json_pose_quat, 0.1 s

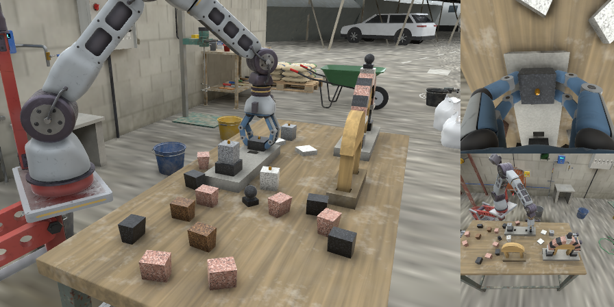R 866 -165 52, 0 0 -100, 49 -87 0, 49, tips 18 -32 146, 18 33 146, -18 33 146, -18 -32 146. Base. Camera 174 -1028 423, 52 78 -35, 83 -56 0
{"arm": {"position": [0.866, -0.165, 0.052], "rotation": [0.001, -0.967, -0.255, 0.001], "gripper": 0.049, "thumb": [0.018, -0.032, 0.146], "index": [0.018, 0.033, 0.146], "middle": [-0.018, 0.033, 0.146], "ring": [-0.018, -0.032, 0.146]}, "base": [0.000, 0.000, 0.000]}

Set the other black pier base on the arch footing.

{"arm": {"position": [0.866, -0.165, 0.053], "gripper": 0.091, "thumb": [0.018, -0.061, 0.144], "index": [0.018, 0.051, 0.147], "middle": [-0.018, 0.051, 0.147], "ring": [-0.018, -0.051, 0.146]}}
